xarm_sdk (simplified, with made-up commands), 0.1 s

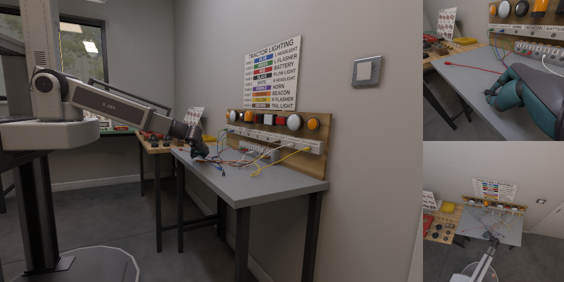R 586 142 810, -28 56 -78, 83 55 10, 0, tips 15 38 122, 16 60 122, 7 33 78, -8 29 69, -17 30 60. Base. Camera 440 -928 1074, 21 96 -17, 98 -21 2
arm.set_servo_cartesian([586.4, 141.7, 810.1, 172.4, -38.0, 128.5])
arm.set_gripper_position(0)
arm.move_thumb(15.4, 37.8, 122.3)
arm.move_index(16.2, 59.6, 121.8)
arm.move_middle(6.5, 33.2, 78.5)
arm.move_ring(-8.0, 29.1, 69.3)
arm.move_little(-16.5, 30.0, 60.1)
base.move(0.0, 0.0, 0.0)

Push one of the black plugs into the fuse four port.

arm.set_servo_cartesian([595.9, 143.4, 841.2, 172.9, -38.6, 123.2])
arm.set_gripper_position(4)
arm.move_thumb(16.4, 49.8, 118.3)
arm.move_index(18.2, 50.7, 119.8)
arm.move_middle(6.5, 32.2, 74.5)
arm.move_ring(-8.0, 28.1, 65.3)
arm.move_little(-15.8, 30.4, 58.8)
base.move(0.1, 0.2, 0.0)
